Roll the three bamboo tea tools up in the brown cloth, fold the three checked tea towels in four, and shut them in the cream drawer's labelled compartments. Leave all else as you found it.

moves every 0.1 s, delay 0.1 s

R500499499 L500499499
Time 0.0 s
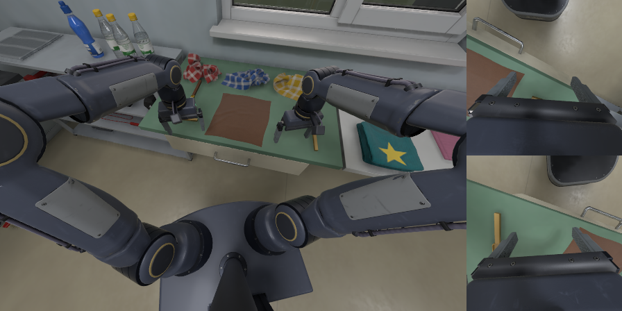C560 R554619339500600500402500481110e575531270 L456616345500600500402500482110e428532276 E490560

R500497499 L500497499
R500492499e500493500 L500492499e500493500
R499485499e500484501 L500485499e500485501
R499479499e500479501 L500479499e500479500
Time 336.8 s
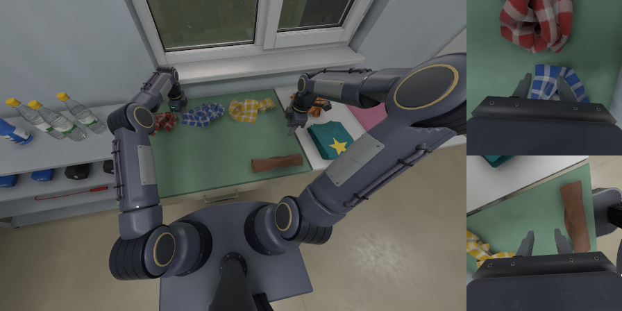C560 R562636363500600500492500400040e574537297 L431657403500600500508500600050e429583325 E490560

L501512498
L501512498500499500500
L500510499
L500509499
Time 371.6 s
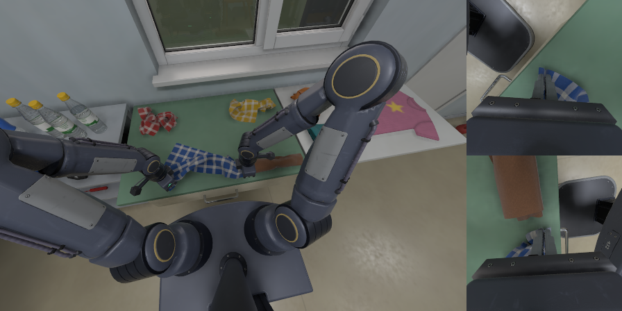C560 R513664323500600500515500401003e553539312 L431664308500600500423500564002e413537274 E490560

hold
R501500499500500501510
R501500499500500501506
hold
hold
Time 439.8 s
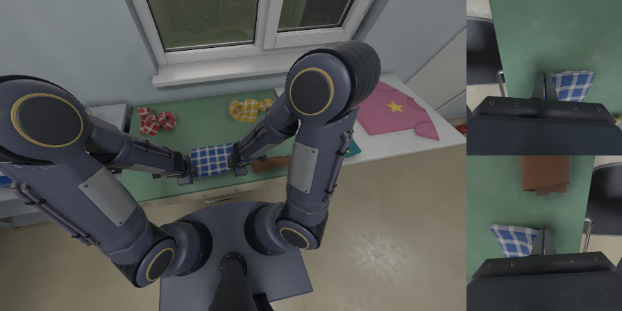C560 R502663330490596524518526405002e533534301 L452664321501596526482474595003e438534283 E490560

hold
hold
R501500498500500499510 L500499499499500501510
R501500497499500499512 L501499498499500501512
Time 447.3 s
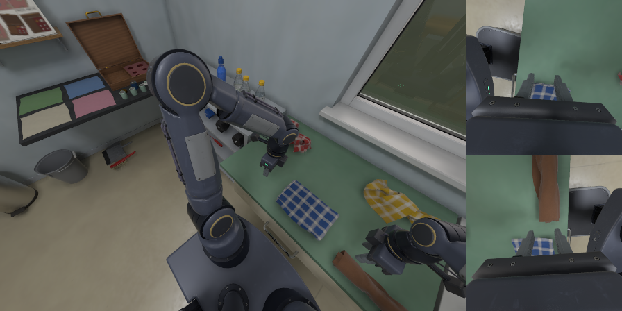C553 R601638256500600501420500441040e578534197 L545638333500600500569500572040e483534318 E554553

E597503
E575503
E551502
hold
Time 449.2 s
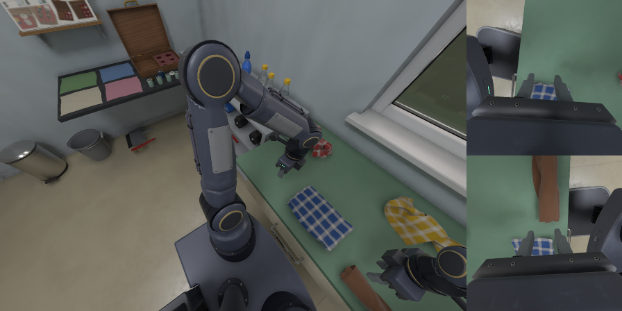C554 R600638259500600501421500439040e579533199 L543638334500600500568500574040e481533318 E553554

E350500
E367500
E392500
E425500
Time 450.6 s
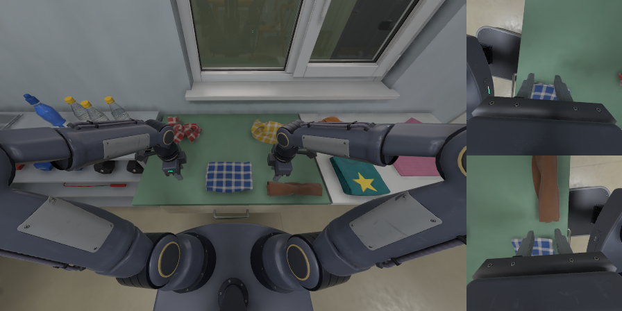C554 R541638328500600500501500400040e576533275 L446638328500600500482500598040e422533270 E500554

B476500500
R500499497500500500500 B467500500
B458500500
R501499499 B451500500
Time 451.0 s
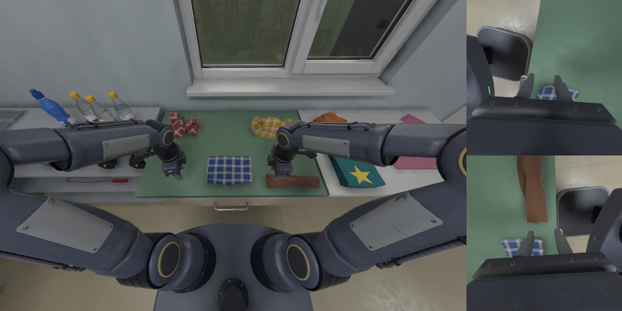C554 R541638328500600500501500400040e576533277 L446638328500600500482500598040e422533271 E500554

B446500500
B440500500
B436500500
B433500501
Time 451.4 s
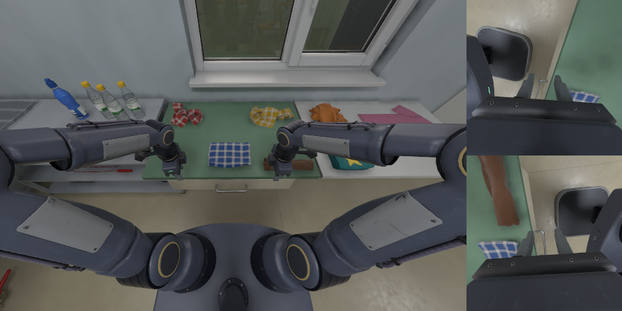C554 R541638328500600500500500400040e576533278 L446638328500600500482500598040e422533273 E500554

B430500501
B431500500
B431500500
B435500500
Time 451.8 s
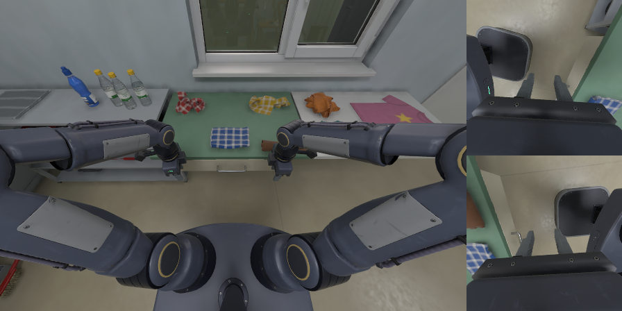C554 R541638329500600500500500400040e576533279 L446638329500600500482500598040e422533274 E500554

B437500500
B441500500
B448500500
B454500500
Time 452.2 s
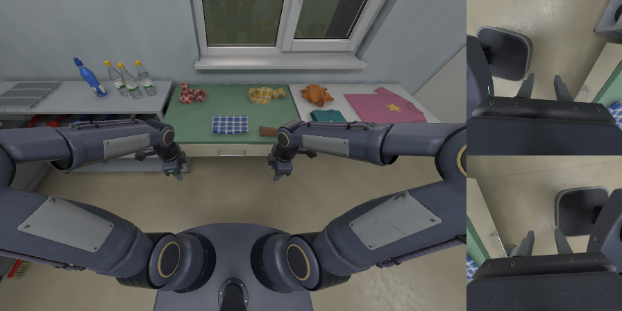C554 R541638329500600500500500400040e576533279 L446638329500600500482500598040e422533274 E500554

B462500500
B470500500
B480500500
B489500500
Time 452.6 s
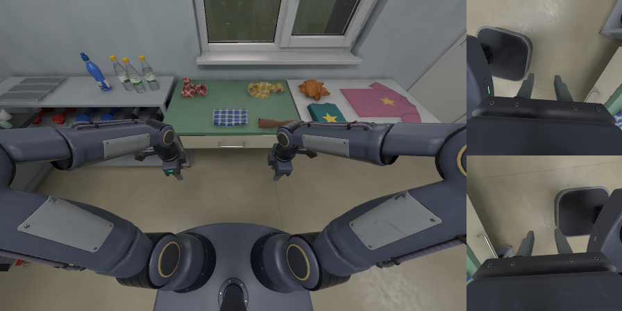C554 R541638329500600500500500400040e576533277 L446638329500600500482500598040e422533272 E500554

hold
hold
hold
hold
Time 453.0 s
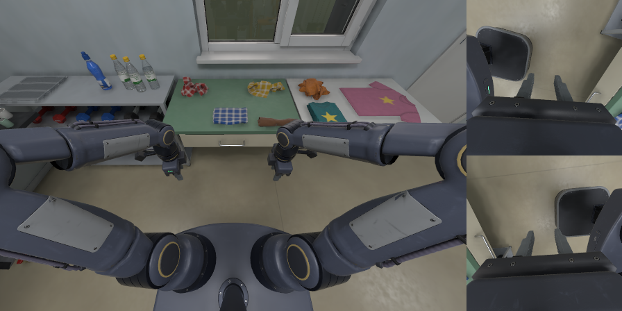C554 R541638329500600500500500400040e576533275 L446638328500600500482500598040e422533270 E500554

hold
R496502504502500500500
R492505511504500500500
R488508517506500500500
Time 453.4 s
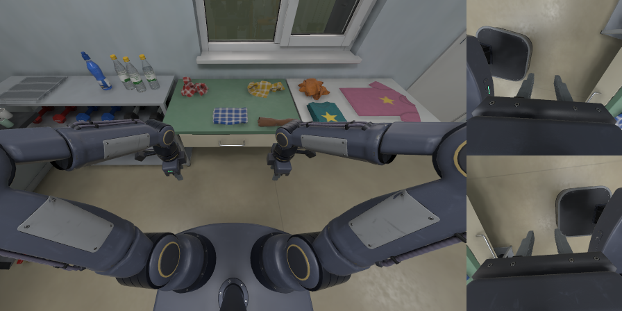C554 R540639330500600502501502400040e576534276 L446638328500600500482500598040e422533270 E500554

R486510521507500500500
R483511524509500500500
R481512527510500500500
R480514529510500500500
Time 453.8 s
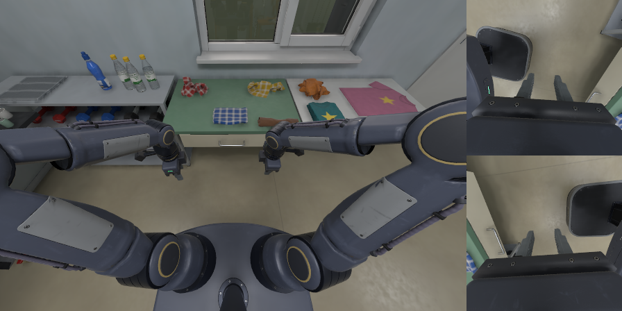C554 R533644340500599513501513401040e572535284 L446638328500600500482500598040e422533270 E500554

R480515531510500500500
R479515532511500500500
R479516531511500500496
R480516531510500500500
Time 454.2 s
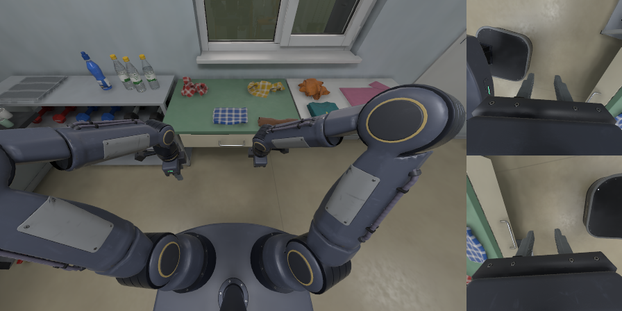C554 R524651354500596528500528404040e563538296 L446638328500600500482500598040e422533270 E500554

R481516531510500500492
R482516531509500500500
R482518532509500500500
R481520534509500500500
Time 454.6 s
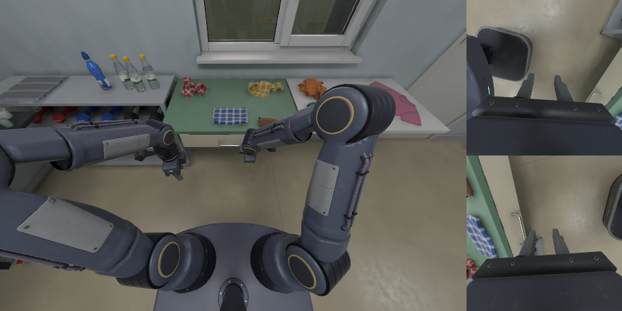C554 R516658367500592540501540408032e550543305 L446638328500600500482500598040e422533270 E500554

R480523536510500500500
R481523536510500500500
R480524537509500500500
R481523536509500500500
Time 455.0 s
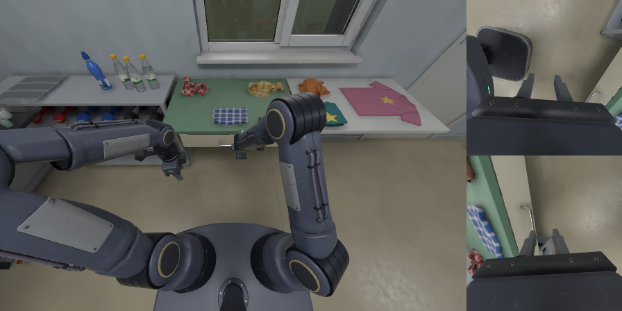C554 R507669383500585552501552415032e531552313 L446638328500600500482500598040e422533270 E500554

R483522534508500500500
R484520530507500500500
R488516526507501500500
R490512520506500500500
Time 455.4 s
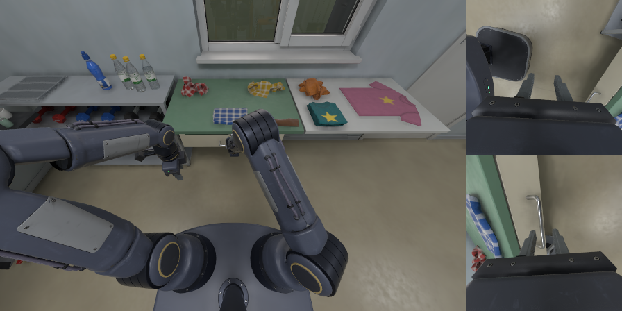C554 R500679397500580561501561420032e513567317 L446638328500600500482500598040e422533270 E500554

R493508514504500500500
R497504508
hold
hold
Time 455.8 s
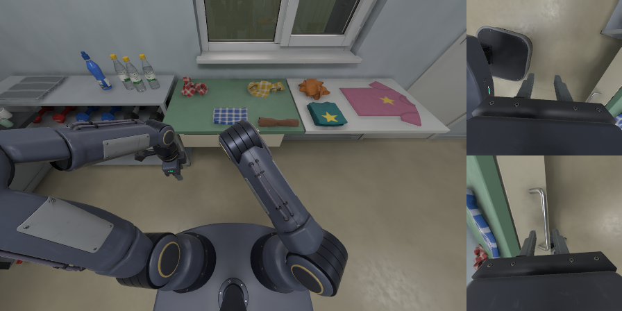C554 R497682402500577564500564423032e505575317 L446638328500600500482500598040e422533270 E500554

hold
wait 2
R502499499
hold
hold
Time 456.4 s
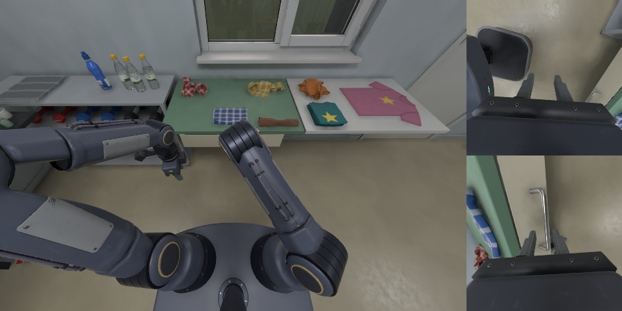C554 R497682402500577564500564423032e505575317 L446638328500600500482500598040e422533270 E500554

R501499499
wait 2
R500501500500502498500
R499502501500505494500
R499503503500509490500
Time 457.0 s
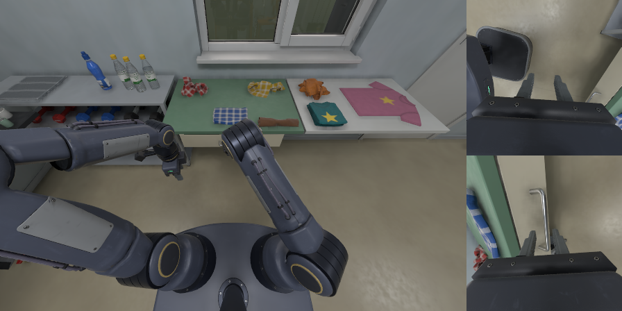C554 R497682403504577564500564423032e506575318 L446638328500600500482500598040e422533270 E500554

R498505502500510488500
R498506502500511487500
R497506503500511487500
R497507503500510488500
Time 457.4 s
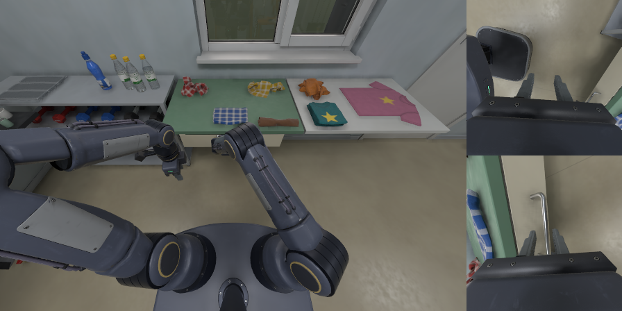C554 R496685404527574562500564423032e507581322 L446638328500600500482500598040e422533270 E500554

R499507503501508490500
R500506503501505494500
R501507504
R504507506
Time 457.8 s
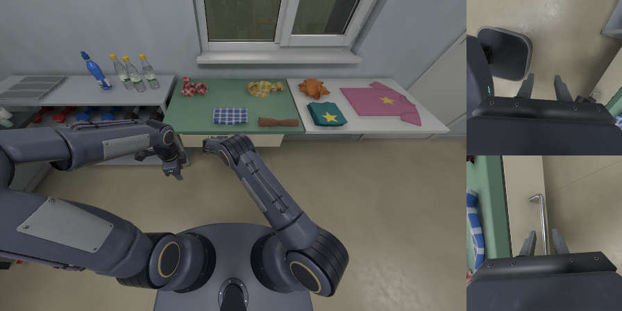C554 R495688406542569558500564423032e503593323 L446638328500600500482500598040e422533270 E500554

R505508507500500500500
R506508507
R506508506
R507507506
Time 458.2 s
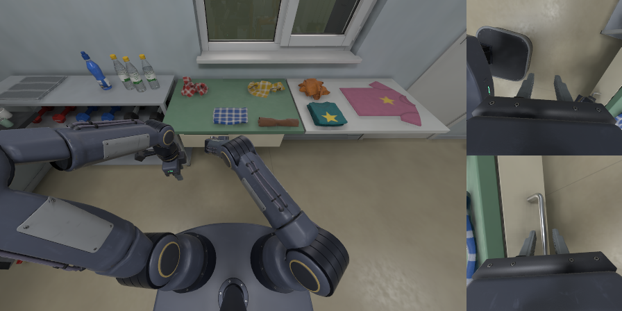C554 R497692409542569558500564423032e504598325 L446638328500600500482500598040e422533270 E500554

R506506505500500500496
R504502503
R502500501
hold
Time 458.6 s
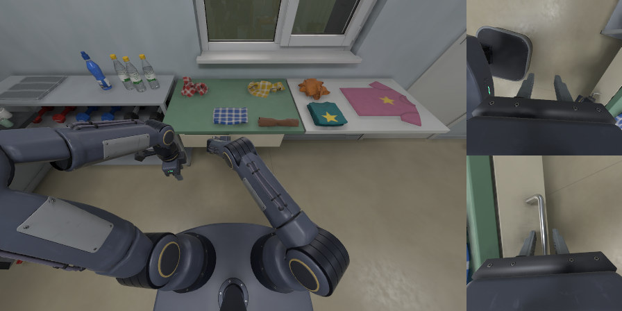C554 R499694411542570558500564423032e505601326 L446638328500600500482500598040e422533270 E500554

hold
R501500499500500500494
hold
R501499499501500500492
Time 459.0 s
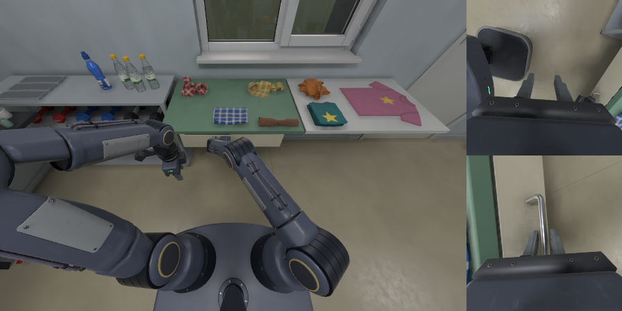C554 R499694411542570558500564423022e505602326 L446638328500600500482500598040e422533270 E500554

hold
R500499499500500500500
hold
R501499500500500500494
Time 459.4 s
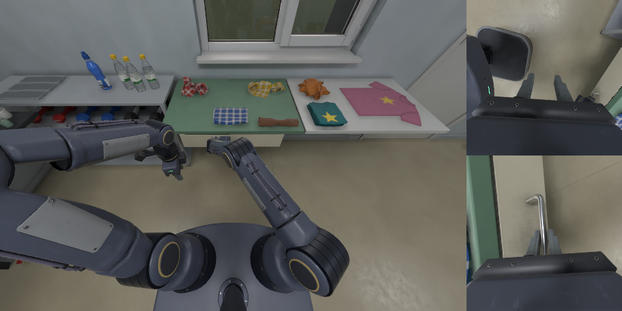C554 R499694411542569558500564423014e505602326 L446638328500600500482500598040e422533270 E500554

hold
hold
hold
R501500499500501501494
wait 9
R501500497
R501500496
R501500494
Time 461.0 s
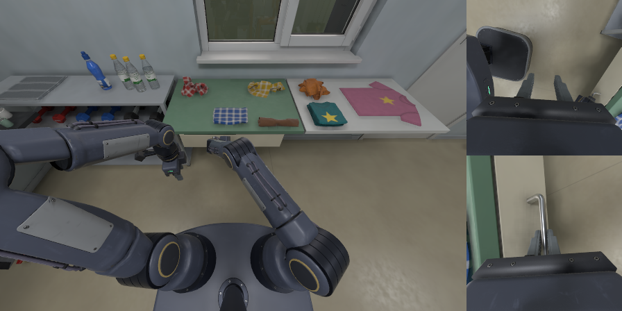C554 R499694411542569559501564423012e505602326 L446638328500600500482500598040e422533270 E500554

R501500492
R501500489
R501500487
R501500485
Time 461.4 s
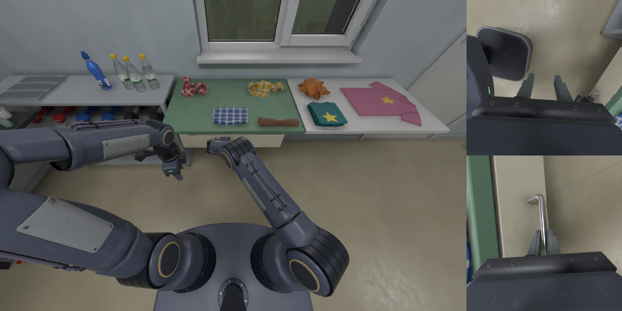C554 R499694409542569559501565424012e504600325 L446638328500600500482500598040e422533269 E500554

R501500483
R501500480
R501500479
R501500479
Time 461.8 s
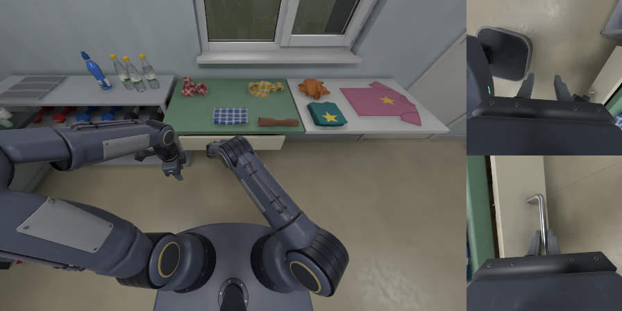C554 R499694403542569559501565424012e502596323 L446638328500600500482500598040e422533270 E500554

R501500479
R501500479
R501500479
R501500477499501500500
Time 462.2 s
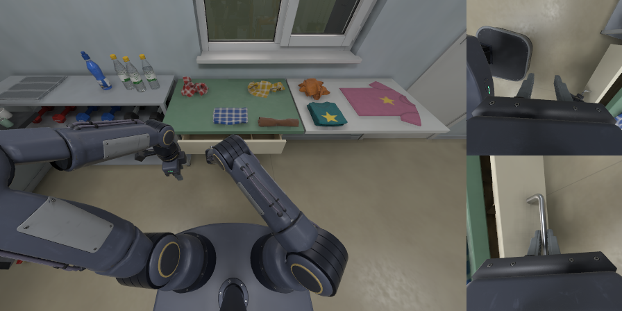C554 R499694395542569559501565424012e498591319 L446638328500600500482500598040e422533270 E500554

R501500477
R500500476498501500500
R500500476
R500500476e497491493
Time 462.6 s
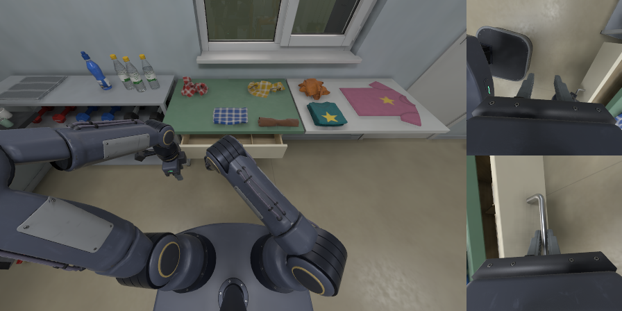C554 R499694386542570558501564423012e495587314 L446638328500600500482500598040e422533270 E500554

R500500475498501501500e497491493
R500500476e497491492
R500500476498501501500
R500500477498500501500
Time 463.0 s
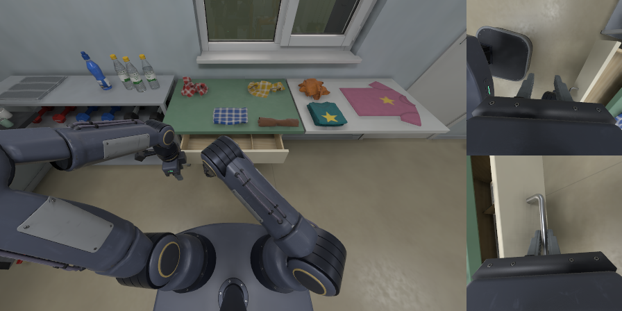C554 R499694376543570557501563422012e493584310 L446638328500600500482500598040e422533270 E500554

R500500478497500501500
R499500480
R499500483498501501500
R499500485
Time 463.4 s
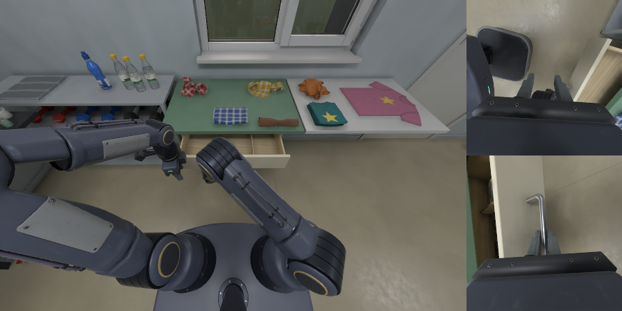C554 R499694367542572555501561420012e491580307 L446638328500600500482500598040e422533270 E500554

R499500486
R499500489498500501500
R499500492
hold
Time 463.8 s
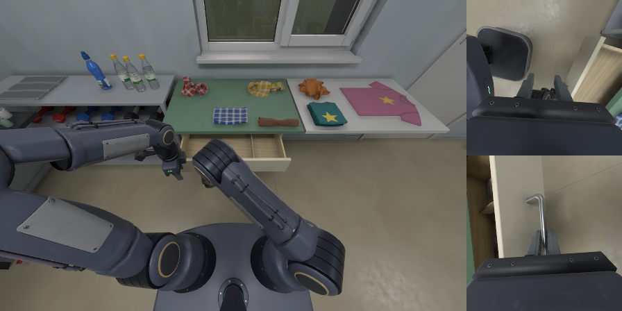C554 R499694362543572554501560420012e489579304 L446638328500600500482500598040e422533270 E500554

R499500497
hold
hold
R499500497
R499500494
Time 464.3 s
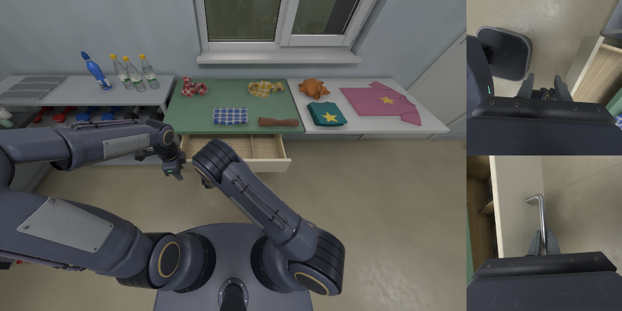C554 R499694361543573554501559419012e489579304 L446638328500600500482500598040e422533270 E500554

R499500491
R499500489499501501500
R500500487498501501500
R500500486
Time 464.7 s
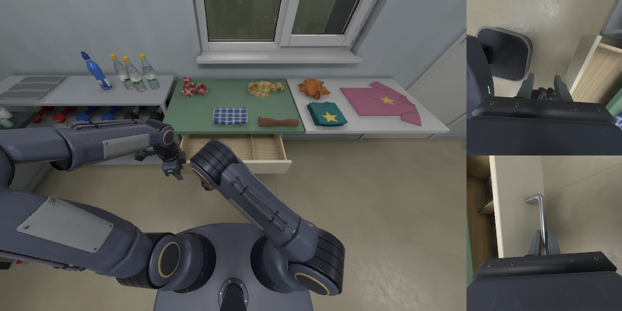C554 R499694358543573554501559419012e488578302 L446638328500600500482500598040e422533270 E500554

R500500486
R500500485
R500500485498500501500
R500500486
